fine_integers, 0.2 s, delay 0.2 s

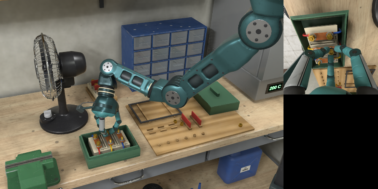R 529 129 77, 0 0 -100, 37 -93 0, 16, tips 0 -12 153, 18 10 152, -14 8 152. Base. Camera -111 836 833, 48 -70 -53, -82 -57 2
52944,12895,7662,-30846,-5855,-63,1635,0,-1242,15281,1778,1026,15232,-1427,824,15215,0,0,0

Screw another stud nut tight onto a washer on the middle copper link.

52895,12797,7542,-30506,7498,5,0,0,-34,14573,60,58,14385,237,-113,14286,16,1,0
